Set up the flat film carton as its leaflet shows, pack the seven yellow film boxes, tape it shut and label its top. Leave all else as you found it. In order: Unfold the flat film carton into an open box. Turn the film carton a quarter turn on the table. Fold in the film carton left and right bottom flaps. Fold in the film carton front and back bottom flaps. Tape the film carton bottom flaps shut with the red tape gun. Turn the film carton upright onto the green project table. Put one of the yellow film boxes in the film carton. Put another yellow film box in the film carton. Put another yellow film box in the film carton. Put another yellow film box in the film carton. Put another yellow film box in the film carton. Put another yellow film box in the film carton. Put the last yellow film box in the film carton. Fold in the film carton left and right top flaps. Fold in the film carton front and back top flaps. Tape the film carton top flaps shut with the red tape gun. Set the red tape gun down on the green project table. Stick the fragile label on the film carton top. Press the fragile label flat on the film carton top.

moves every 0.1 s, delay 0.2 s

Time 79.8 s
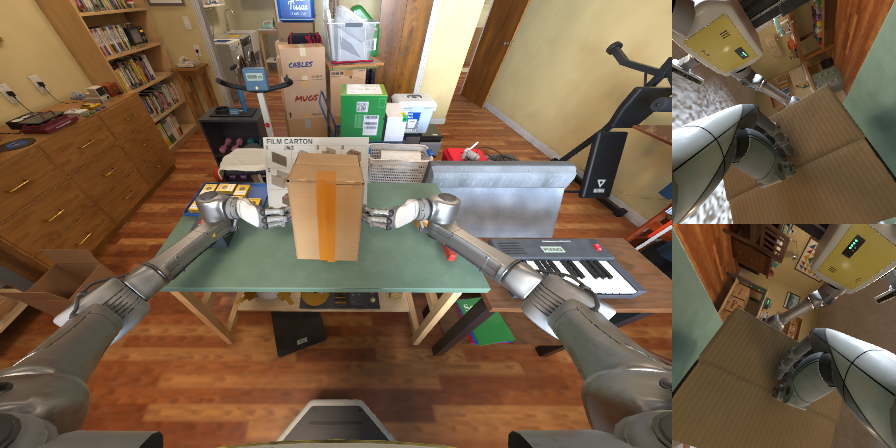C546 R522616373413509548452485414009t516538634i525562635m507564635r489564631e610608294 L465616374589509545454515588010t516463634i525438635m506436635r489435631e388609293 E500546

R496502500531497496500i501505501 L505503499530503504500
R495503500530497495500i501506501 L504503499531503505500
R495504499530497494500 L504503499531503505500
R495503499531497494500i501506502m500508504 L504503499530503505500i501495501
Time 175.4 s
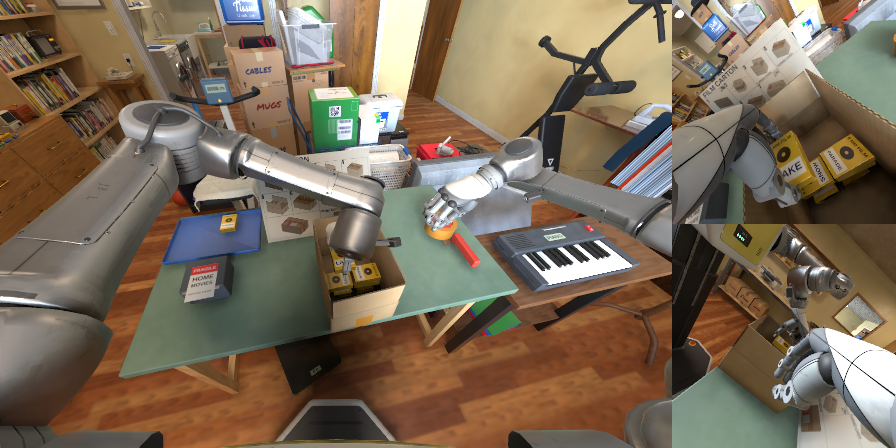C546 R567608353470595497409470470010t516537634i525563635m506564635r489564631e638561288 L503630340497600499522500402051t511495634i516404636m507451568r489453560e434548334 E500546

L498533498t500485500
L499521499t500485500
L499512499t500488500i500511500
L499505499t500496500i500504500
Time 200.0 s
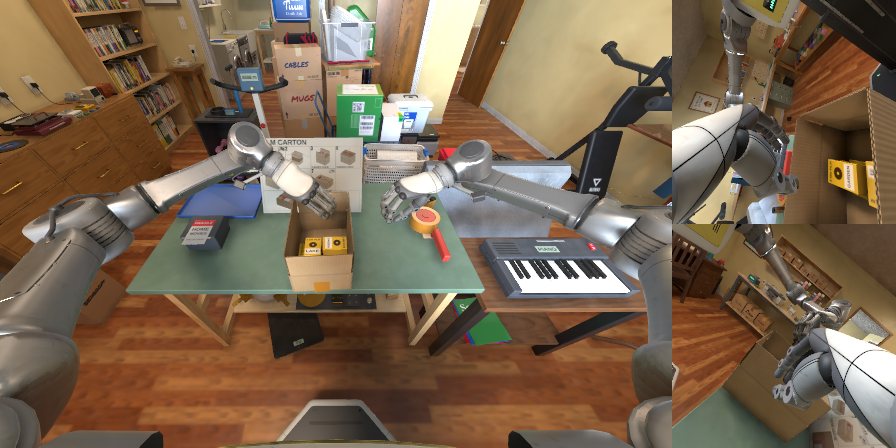C546 R534608361462592497409462484010t516537634i525563635m506564635r489564631e626569302 L486603363544587523427520565050t513482634i525416635m506416635r489415631e387575314 E500546

R448499510498506504500 L490504506478477496500
R449499510498506505500 L490504506478477495500
R450500510499507504500 L490506506479477495500
R458506508500506503500 L491511504482481496500
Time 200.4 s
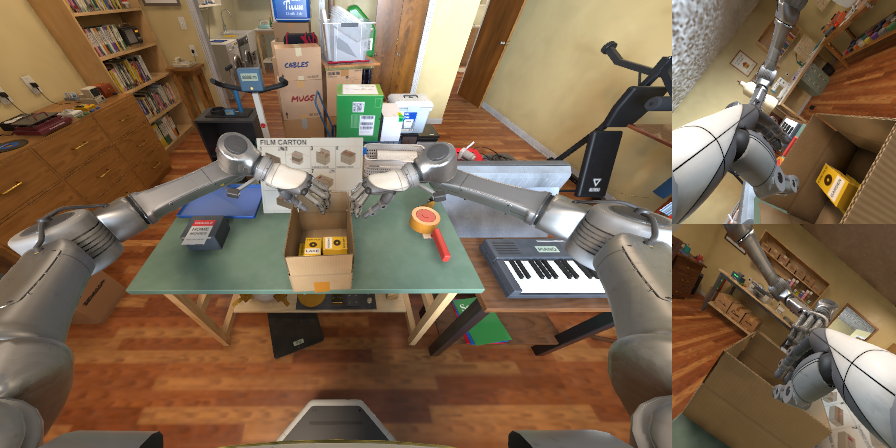C546 R513608366457590497410457492010t516537634i525563635m506564635r489564631e615573311 L482604366544590509412540527050t513482634i525416635m506416635r489415631e383578309 E500546

R470513505500504503500 L493516502486486497500
R487522502 L493524501493492498500
R502527500 L492527500498497499500
R517521500 L484521498
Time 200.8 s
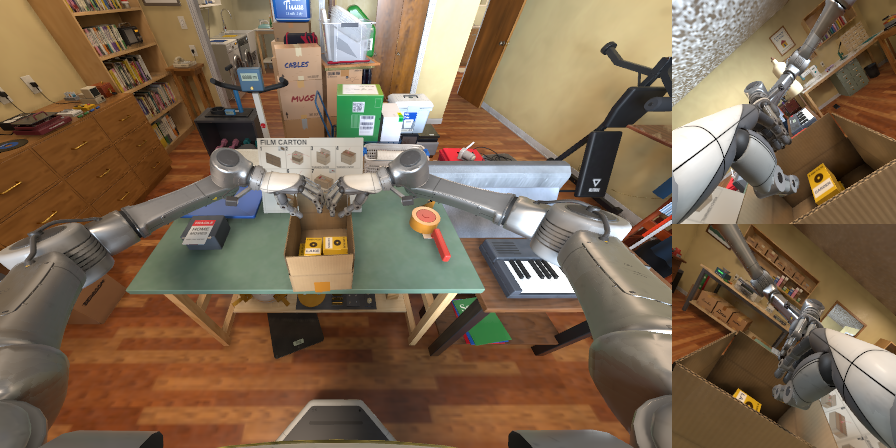C546 R500613369454589498411454498010t516537634i525563635m506564635r489564631e607579314 L479611367547588500412547499049t513482634i525416635m506416635r489415631e380582305 E500546

R527511500 L476511498
R528503499 L473503498
R522498499t499497501 L478498498t499504500
R511485500t499495501 L489484498t499506500
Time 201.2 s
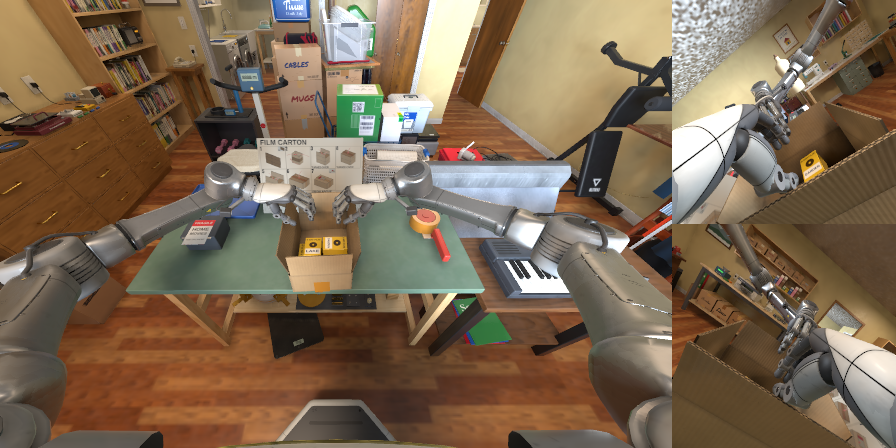C546 R508619369453588499412453498006t517541633i525563635m506564635r489564631e611582311 L471617367547588500412547498045t514478634i525416635m506416635r489415631e376585300 E500546

R501473502t499493501 L499473496t500501500i500501500m500502500r500501500
R492472512502500499500t499493501 L508472485498502501500t501496501i500504501m500506500r500505500
R486478525504501498500t499494501 L511479471496504502500t501491501i500508501m500509500r500508500
R481488537505501497500t500500501 L513491458495506503500t502489500i500510500m500510500r500510500
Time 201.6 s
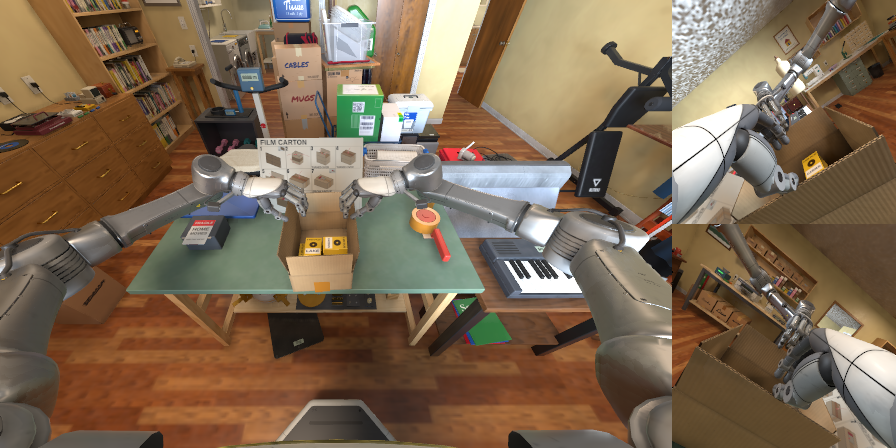C546 R509611371454589500411454497011t516536634i525563635m506564635r489564631e612577312 L469609365547588499412547499044t514478634i525418635m506419635r489417631e373580300 E500546

R480495545507501496500t500502500 L514498449494507503500t502489500i500511500m500510500r500511500
R479499548508500495500 L515502445493508503500t501496500i500511500m500511500r500511500
R479499549508501495500 L514503444493508504500t500497500i500506500m500506500r500505500
R479499549508501495500 L515502444493508504500i500504500m500502500r500505500
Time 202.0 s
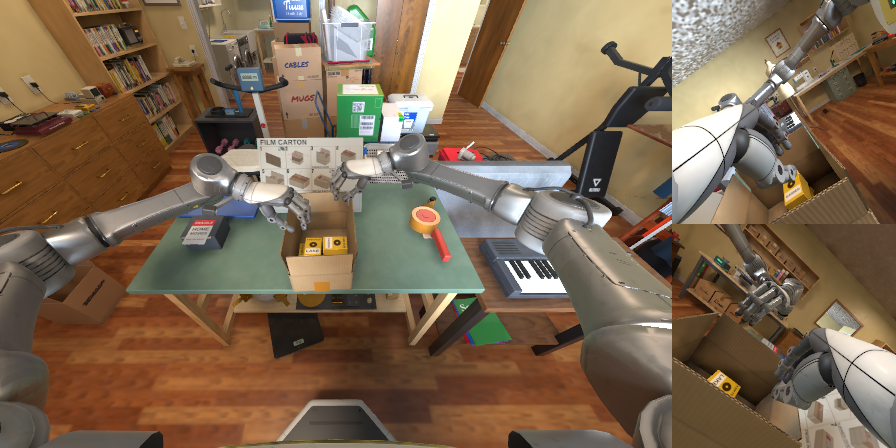C546 R502609389458591507409459494011t516537635i525563635m506564635r489564631e596573322 L475607345542590488409542503018t516466634i525431636m506432636r489430631e370576297 E500546

R481499548508501495500 L515502446493508503500t501491498i500505498m500502499e500502499
R484500539507501496500 L512501455494507502500t500499500i500503500m500502500r500501500e502505500
R488499528506501497500 L509501467496505502500t500498499i500503499m500501499r500501500
R494499514504501498500 L506500481498503501500t500492498i499506499m500503499
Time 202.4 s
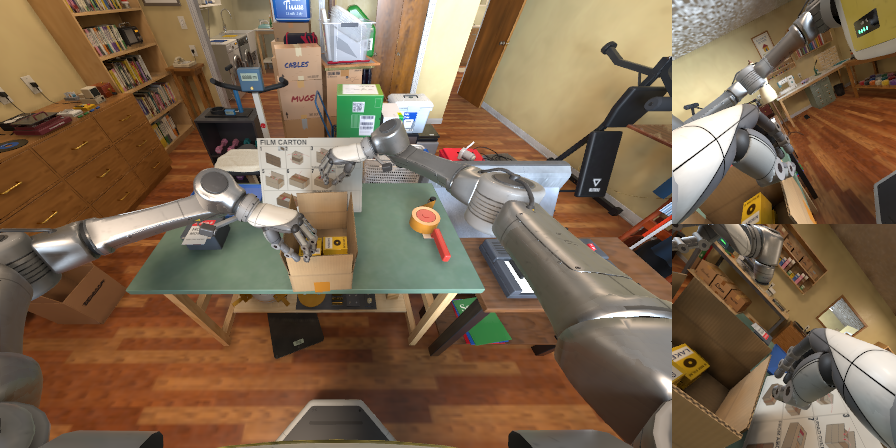C546 R494609409464592515407465491010t516537635i525563635m506564635r489564631e572569330 L480609324535590476408538509008t517461634i525437635m506436635r489435631e368576295 E500546

Lt500500501i500499500m500501500
Lm500500501
Lt499505501
hold
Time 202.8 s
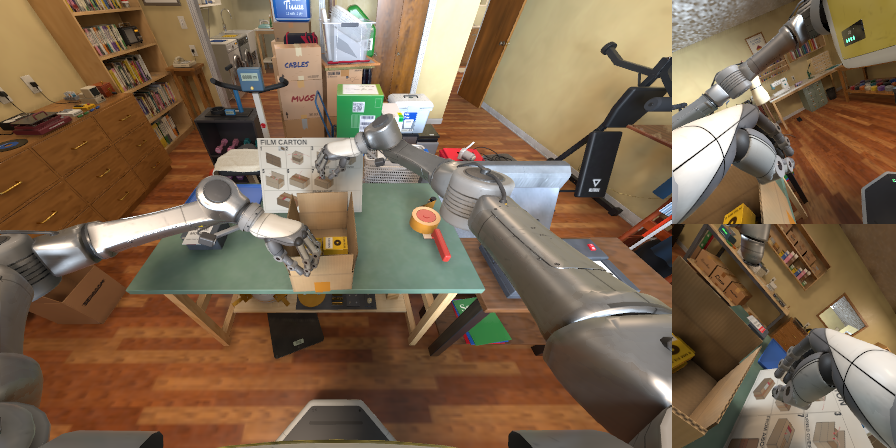C546 R492609413465592518406467490010t516537635i525563635m506564635r489564631e566568331 L481609319534590474408537511007t517460634i524437635m506437635r489435631e368576295 E500546

Lt500501500
L502500499
R503499497
hold
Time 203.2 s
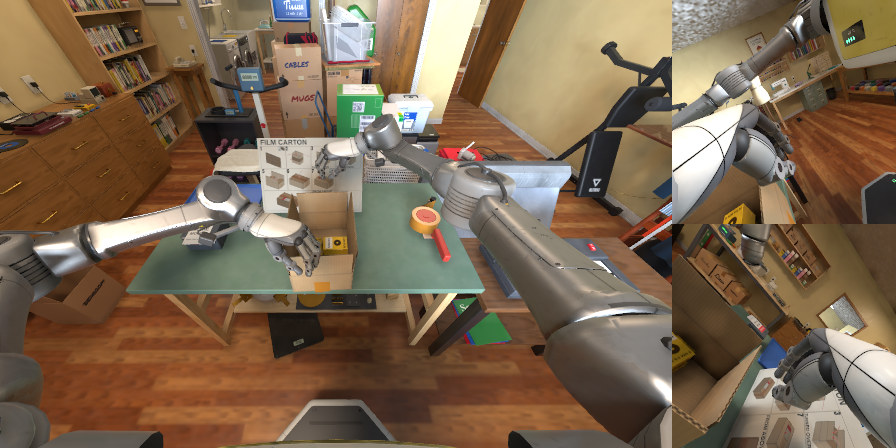C546 R492609413465592519406467491010t516537635i525563635m506564635r489564631e566568331 L481609319534590474408538511010t516463634i525436635m506437636r489435631e368576295 E500546

L502499499
hold
hold
R499506497 L502507499
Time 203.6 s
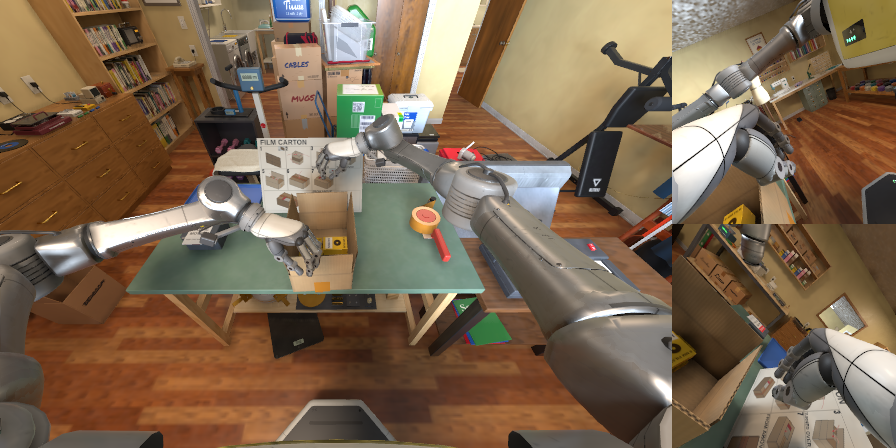C546 R493609413465592519406467491010t516537635i525563635m506564635r489564631e567568331 L481609319534590474408538511010t516463635i525436635m506437636r489435631e369576296 E500546

R498514496 L503515500
R496525496 L505525501
R496529494 L506529503
R496524486 L505524511
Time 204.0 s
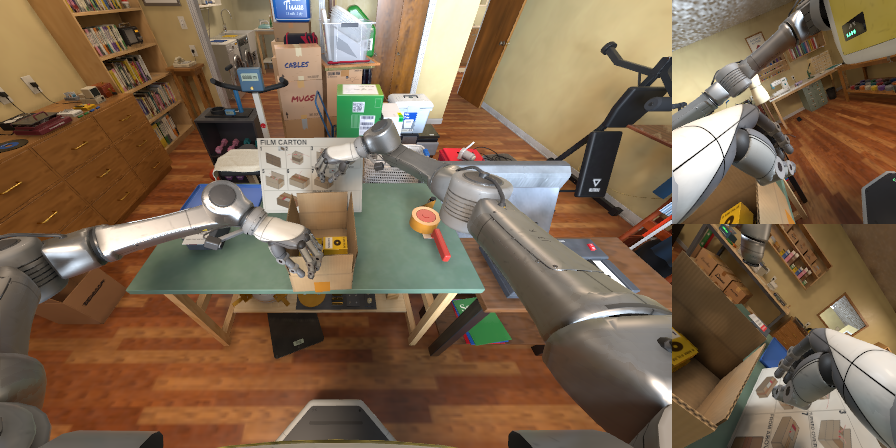C546 R492615413465592519406467491010t516537635i525563635m506564635r489564631e565571331 L482615320534590474408538511010t516463635i525436635m506437636r489435631e370579296 E500546

R499513477 L503514520
R501505468497501499500 L503506527503500502500
R502502463494501497500 L503503532506500503500
R501505463493501493500 L501506533510501508500
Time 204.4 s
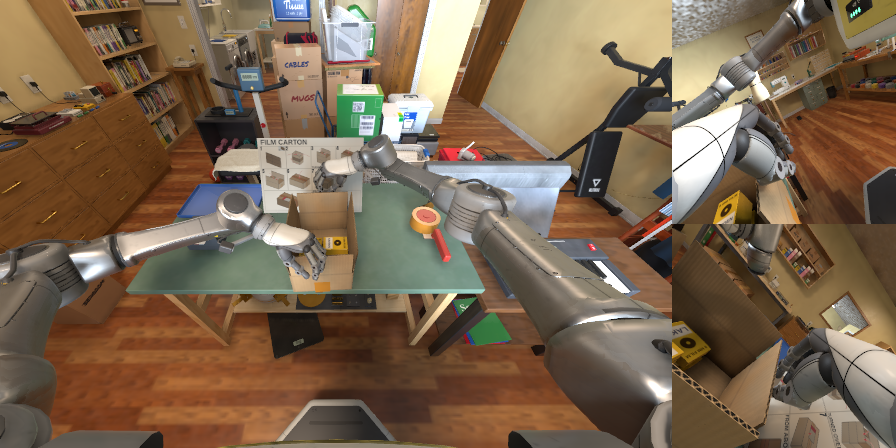C546 R490622405466592518406467492010t516537635i525563635m506564635r489564631e574576328 L484623327533591474408537511010t516463635i525436635m506437636r489436631e374584298 E500546

R499509465492501488500 L501511532511501513500
R498516468491500484500 L502517529512501516500
R498522472491500483500i501501500 L502522526512501517500r499501500
R498528478493500482500 L503527521512501518500
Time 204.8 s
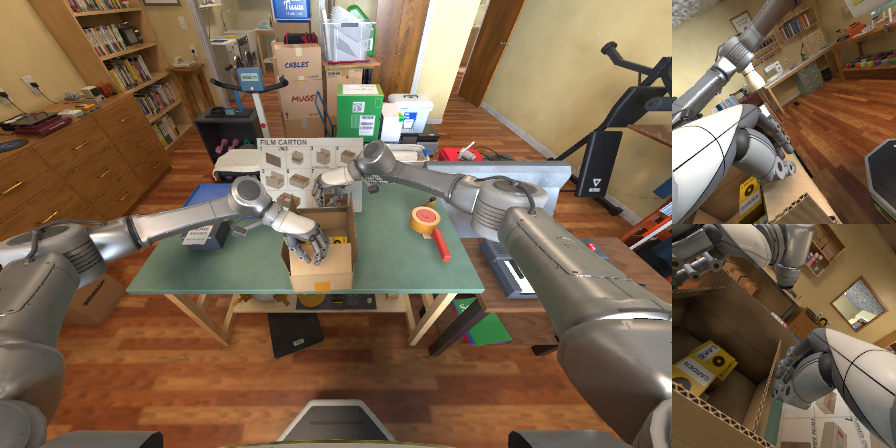C546 R490627391481598508402481497010t516537635i524563635m506564635r489564631e581570328 L483628341519597486404521517010t516463635i525436635m506437636r490435632e381578308 E500546

R497531483495500481500i501502501 L505529516510500520500
R496534486497500480500 L508530511508500520500r499501500
R497535489499500480500 L510530507506500520500
R498534497500500483500 L508531500504500517500
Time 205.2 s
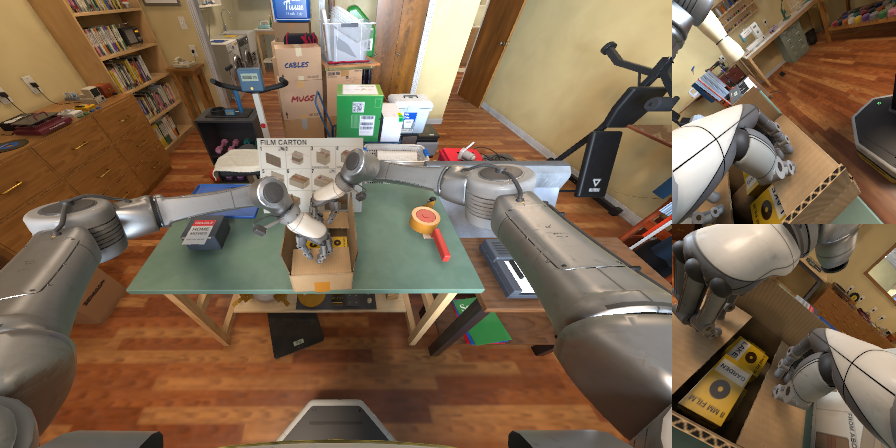C546 R490639384507600500400507498010t516537634i525564636m506563634r489564631e572566331 L484639349492600500402493519009t516462634i525438635m506437635r488436631e391571317 E500546

R499533505500500487500i500499500 L506531492503500512500r501500500
R499526510500500493500 L503526486502500506500i501495502
R499518512r500504502 L501518483
R500509511 L500510485i501494502
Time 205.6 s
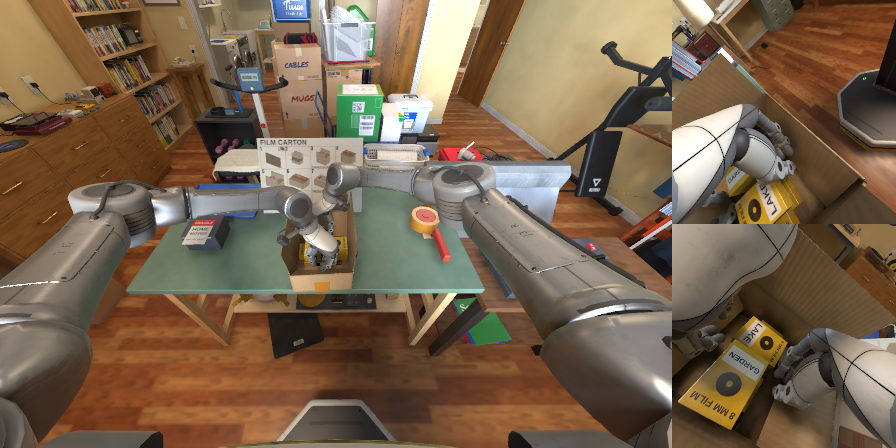C546 R490653385526597500403526497010t516537634i525564636m506563635r489562630e557569331 L486651348475597504405474518008t516462634i524439634m506437636r489436631e401571322 E500546

R501504507r500505502 L501505489
L501502493i501496501
Rr499504501
R501500499
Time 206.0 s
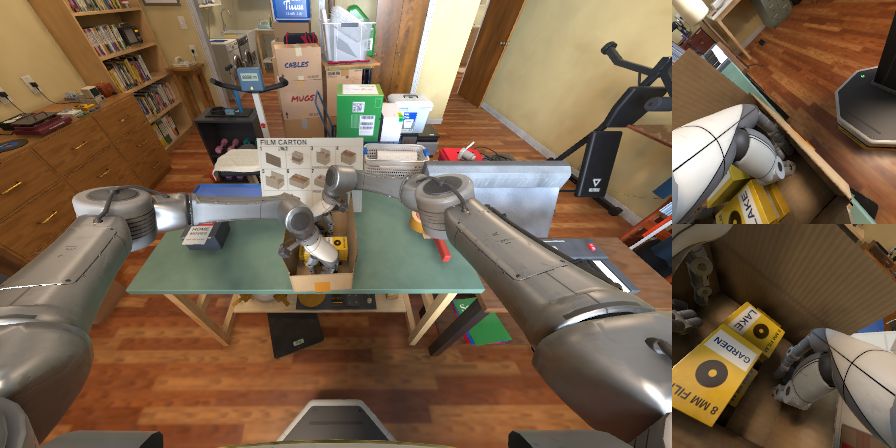C546 R490655389526597500403526498010t516537635i525564636m506563635r489564632e553573330 L486654344475597504405474518010t516462634i524436636m506437636r489436631e400572322 E500546

hold
Li501497500
hold
hold
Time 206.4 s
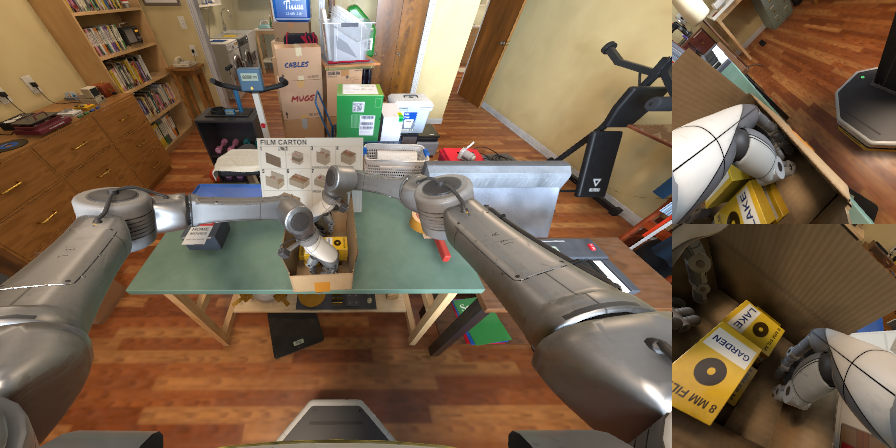C546 R490656389526597500403526498010t516537635i525564636m506563635r488565632e553573330 L486654344475597504405475518010t516462634i525436636m506437636r489436631e400572321 E500546

Li501497501
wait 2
Rr500502500 Li501499500
hold
Li501499500
hold
R500498497 L501499498
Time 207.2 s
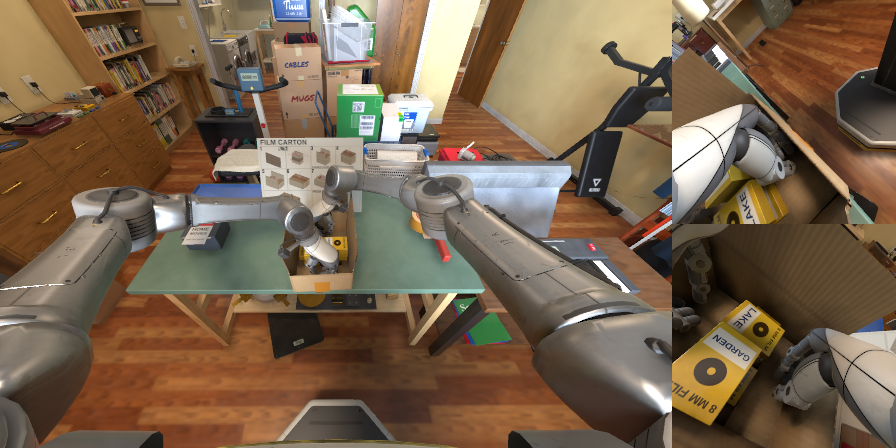C546 R490656389526597500403526498010t516537635i525564636m506563635r489565631e553573330 L486654344475597503405475518010t516462634i525436636m506437636r489436631e400572321 E500546

R500495494 L501496501
R501491490r500501501 L501492506i500499500
R502483485500500501500 L501484511500501499500
R502475483500500502500 L500475514500501498500
R502464487500500503500 L500465511500500497500
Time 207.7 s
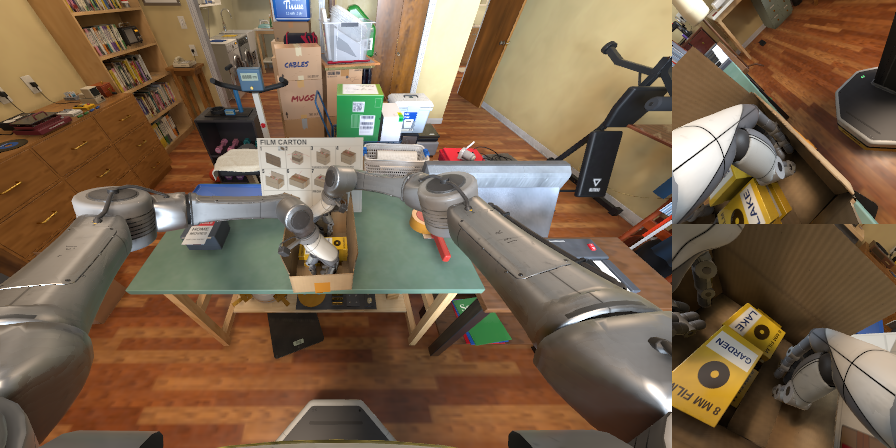C546 R490654386526597500403526498010t516537635i525564636m506563635r489566632e558569331 L486653346475597504405475518010t516462634i525436635m506437636r489436631e400571322 E500546

R502456491500500503500r500499500 L500457506500500497500
R501448496499500503500 L500450503
R501445497499500503500r500499499 L499447500499499498500t500502500m500498500r500498500
R504449498499500507500 L498451500499496493500t499505500i500496500m500495500r500495500
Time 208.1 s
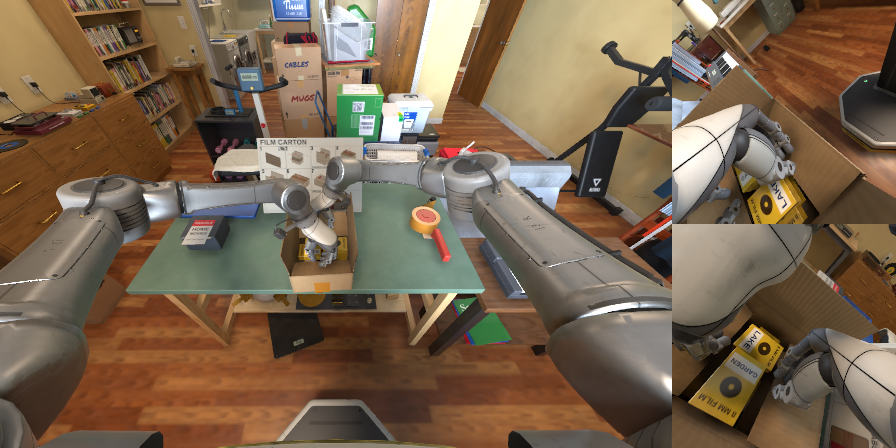C546 R490639382522597501403522498010t516537635i525564636m506563635r489565632e567557332 L486638350479598504404479519010t516462634i525435636m506437636r489436631e397563322 E500546

R506456499499500512500 L495459499499493488500t499508500i500493500m500492500r500492500
R508463499499500518500 L493466499498491483500t498510500i500490500m500490500r500490500
R510468498499500521500 L491470499498489479500t498511500i500489500m500489500r500489500
R515475493499500523500 L488475498498490478500t498511500i500489500m500489500r500489500
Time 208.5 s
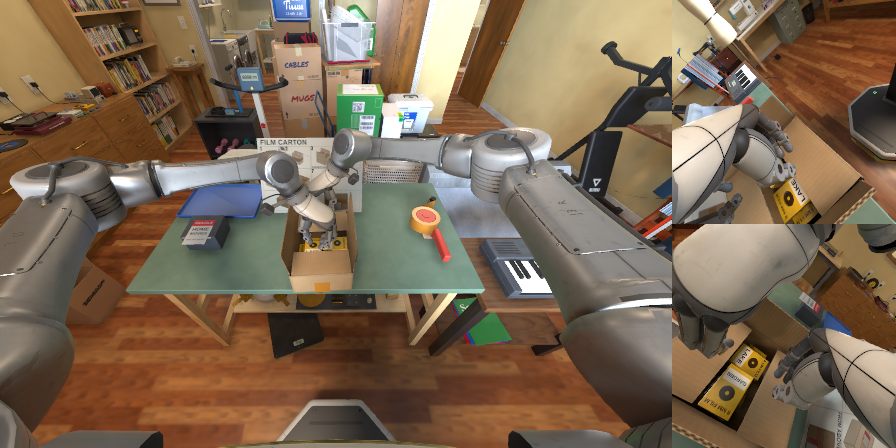C546 R491619382510599501401510497010t516537635i525564636m506563635r489564631e578552331 L485619350490600502401490512022t515468634i525430635m506430636r489430631e388558317 E500546

R521480486499500523500 L484479497498492478500t499509500i500492500m500491500r500491500
R531488474498500524500 L478485494498495478500m500495500
R539494465498500524500 L473491492499497478500
R544499459499500524500 L470494490500499479500
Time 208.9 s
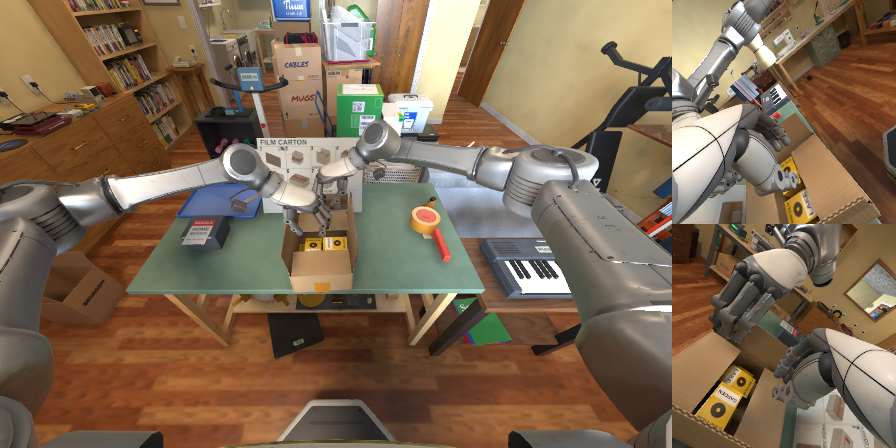C546 R496609378479598500402479497010t516537635i525564636m506564635r489564631e599562323 L480609350521598500402521500048t513481635i525418636m506417636r489417631e373566304 E500546

R546500456499500525500 L469495490500499479500
R546502455498500525500 L468496490500500479500
R544503457498500524500 L468498490500500479500
R539507461499499522500 L471503491500500481500
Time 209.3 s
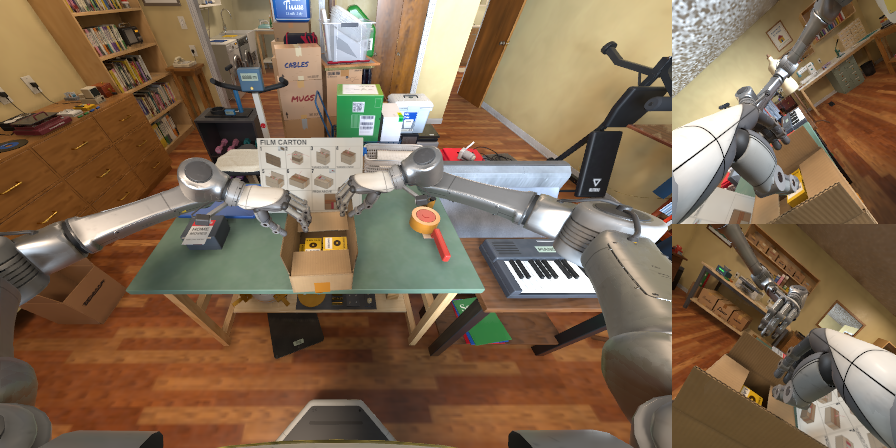C546 R512608362448585500415448498010t516537635i525564636m506564635r489564631e622581302 L469605346549587500413549498050t513482634i525417636m506416636r489415631e363580286 E500546

R533513467499499519500 L476509493500500484500
R522523478499499513500 L485521495500500490500
R511532488499500507500 L492530498500500495500
R503530495 L498530499499500498500
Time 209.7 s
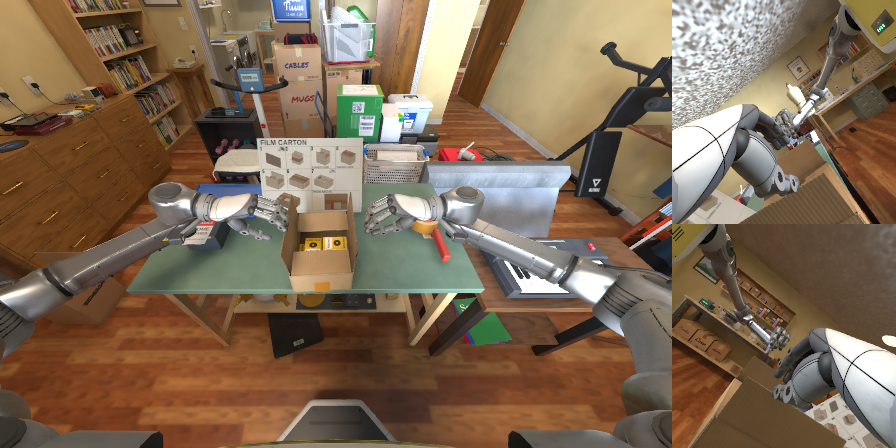C546 R526611347426567500433426498010t516537635i525564636m506564635r489564631e630596282 L459606344569573501427569499050t513482634i525417636m506416636r489415631e361592274 E500546

R501522498 L499522499
R500511499 L500512498
hold
hold
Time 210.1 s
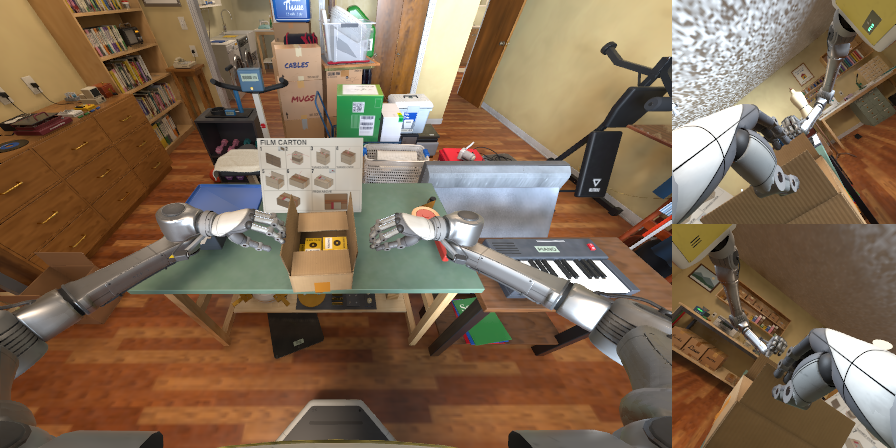C546 R528621346423564499436423499010t516537635i525564636m506564635r489564631e628602279 L458616343571571500429571499050t513482634i525417636m506416636r489415631e363598272 E500546

hold
hold
hold
hold
R500499500
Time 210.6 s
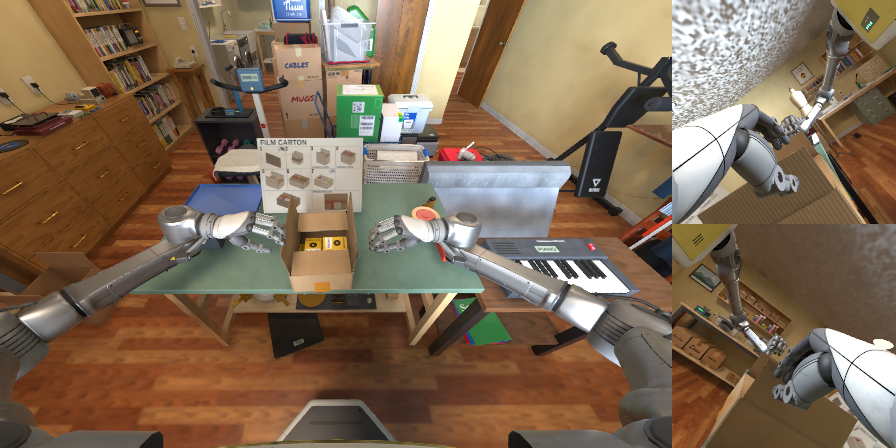C546 R528622346424564499436424499010t516537635i525564636m506564635r489564631e628602279 L458617343571571500429571499050t513482634i525417636m506416636r489415631e363597272 E500546

hold
hold
hold
R493500499500499500500 L508501499
R485501498 L516502498500499500500
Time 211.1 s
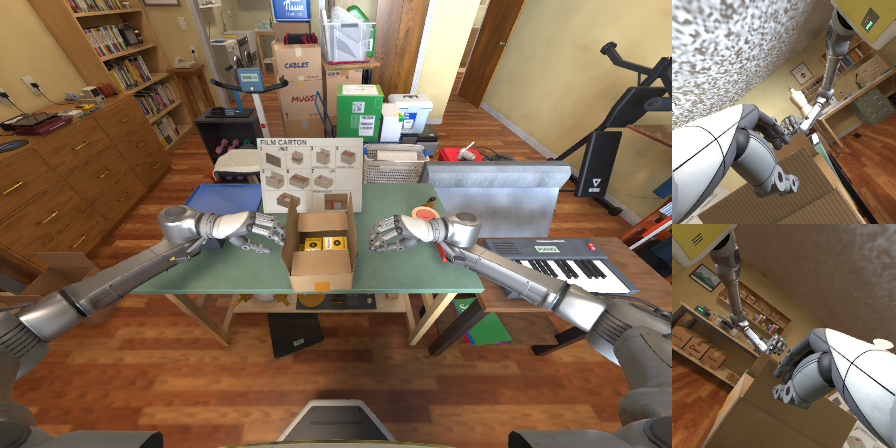C546 R528622346424564499436424499010t516537635i525564636m506564635r489564631e628602279 L458617343571571500429571499050t513482634i525417636m506416636r489415631e363597272 E500546

R475502498500499500500 L525502497
R468502498500499500500 L530502497501499500500e512513508
R464504498 L531503498501499500500
R464506498 L529504499
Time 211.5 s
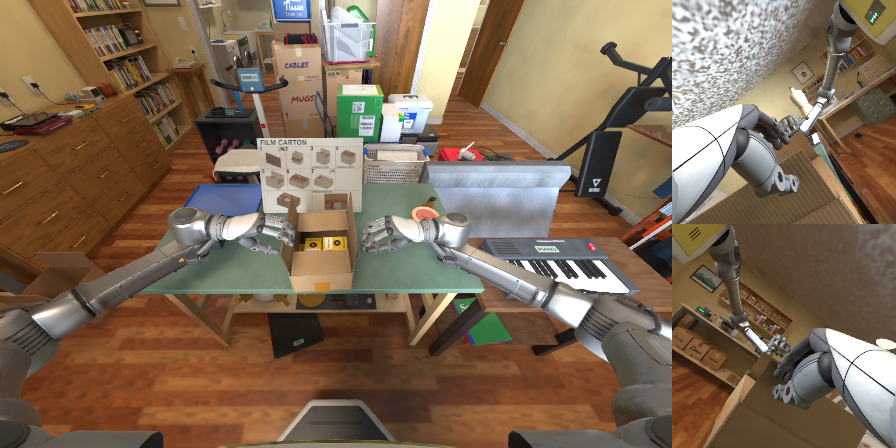C546 R518623346424564497436423498010t516537635i525564636m506564635r489564631e624604283 L467618343570571501429570498050t513483634i525417636m506416636r489415631e366600275 E500546

R466512498i500501500 L528510500
R470517498 L528517500t500498500
R476522498i500505501 L525525500
R483523500 L522529500t500498500
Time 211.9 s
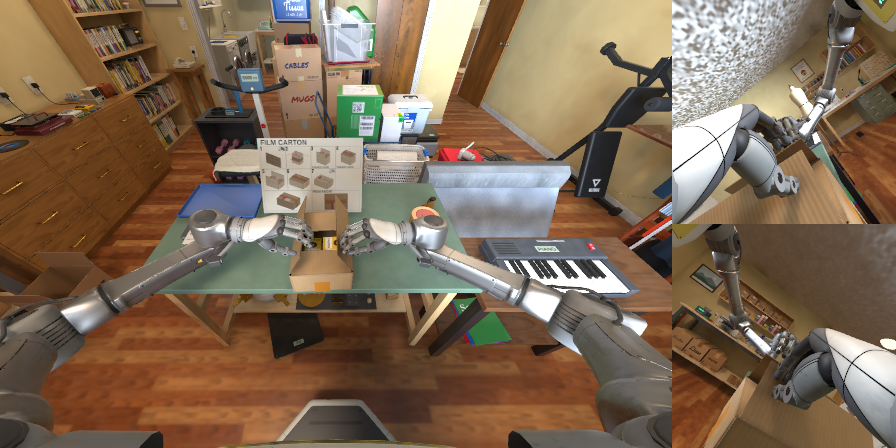C546 R505627346423564497436423498009t516537634i525562635m506563635r489564631e616609288 L478621343570571502429570498051t513483634i525417636m506416636r489415631e372604279 E500546

R488519507i500501500 L515525499500500502500
R492514517i500499500 L510519499500500506500
R496507530 L507512500500500510500t500501500
R498504539t498490503e474498523 L507507500499500513500t500503500
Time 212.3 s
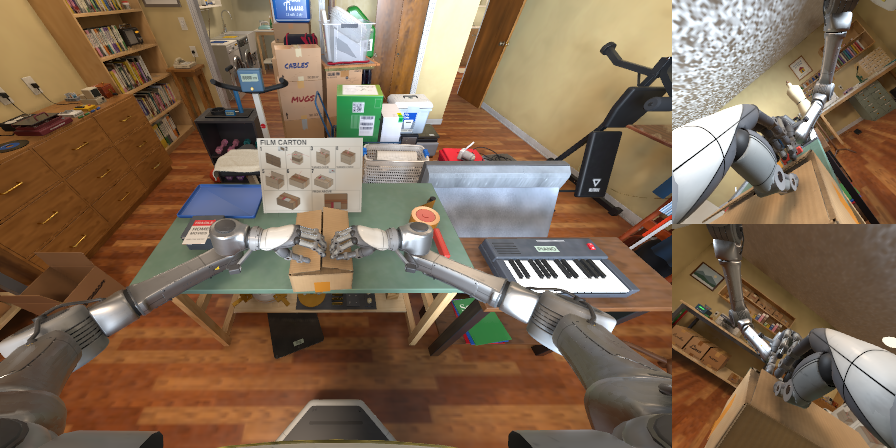C546 R500634349423564497436423498003t518545632i525564636m506563635r489564631e610612291 L484630343567574501426567498046t514479634i525417636m506416636r489415631e376608282 E500546

R499502537t498488503 L507504500499500517500
R499502529t497486503 L508504499499500520500t499505500
R500501521t497485503 L509504499499500523500t499506500
R501501515t497485503 L510505499499500525500t499508501
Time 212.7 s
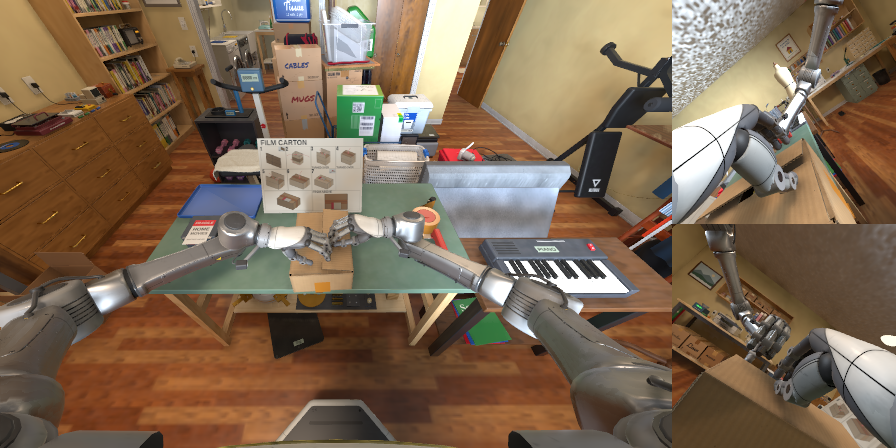C546 R499634362423564497436423498004t518544633i525564636m506563635r489564631e601611299 L486633343548588500412548497045t514477633i525417636m506416636r489415631e375595292 E500546

R501502512t497485503 L509507499499500526500t499508501e519447545
R501502510 L508508499500500525500t498509501
R501502507t497486503 L506508499500500521500t498510501
R501502504t497486503 L504508500500500515500t498510501
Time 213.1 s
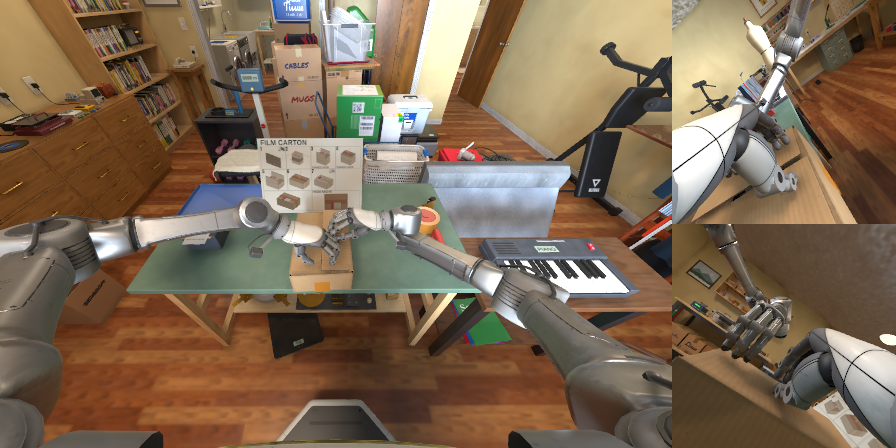C546 R499634368423564497436423498008t517539633i525564636m506563635r489564631e597610302 L488635344514599499401514496046t514478633i525417636m506416636r489415631e381572311 E500546

L501507500499500508500t498511501
hold
L498505499500501500500t499507501i499499500
Rt498490502
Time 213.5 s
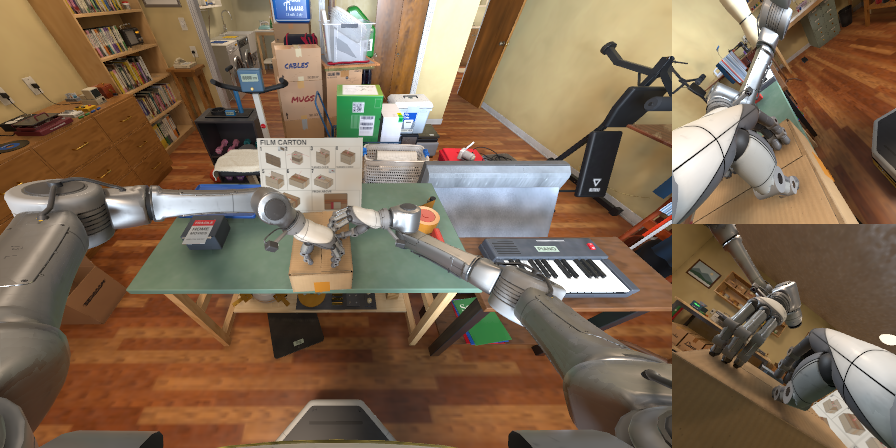C546 R499634369423564497436423498012t516536635i525564636m506563635r489564631e597609303 L489636344500600499400500496052t513485634i526417635m506417635r489415631e387564317 E500546

Rt498491502 Lt500498500i499502500m500501500
R502501501 Lt501491499i499505500m500502500
R504497501 Lt501485498i499507499m500503499
R508492502t498491501 Lt501485498i499508499
R518485502t499493501 Lt500491499i499506499m500501500
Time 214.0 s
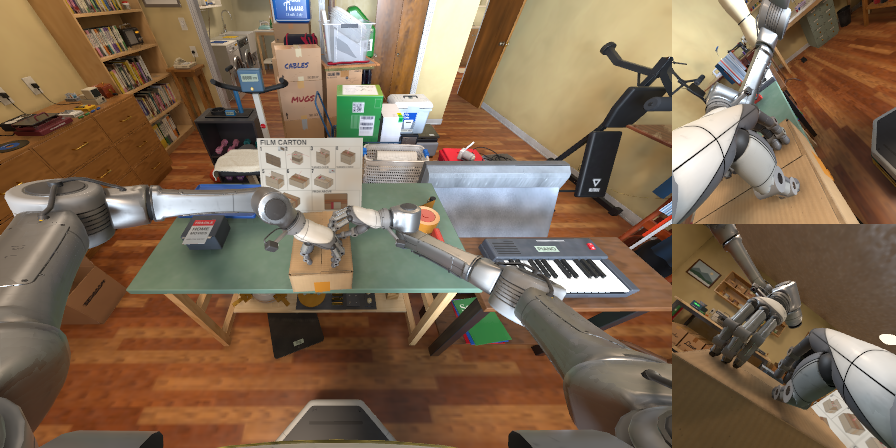C546 R499634369423564497436423498012t516536635i525564636m506563635r489564631e597609303 L489636344500600499400500497050t513483634i525416635m506418635r489415631e387564317 E500546

R528479502t500498500 Lt499498500i500503500
R539478502t501507499 Lt499502500i500502500m500499500
R546481502500499499500t501508498i500501500m500501500r500501500 Lt499504501i500501501m500498501
R551488504500500496500t501503498i500505500m500505500r500504500
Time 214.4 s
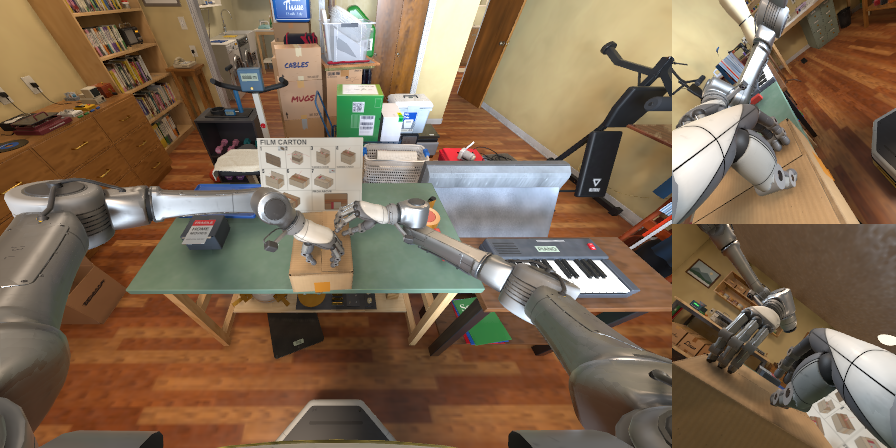C546 R507627369424565498436424498019t515528636i525564636m506563635r489564631e605604301 L489636343501600499400500497039t515474633i525418635m506420635r489415631e387564317 E500546

R552495505500500491500t499496499i500508500m500508500r500508500 Lt499505501i500500501
R554503507500500486500t499491500i500510500m500510501r500510500 Li500499500
R554508509500500482500t498490500i500511500m500511500r500511500 Lt499506501m500498500
R555512511500500480500t498490500i500510500m500510500r500510500
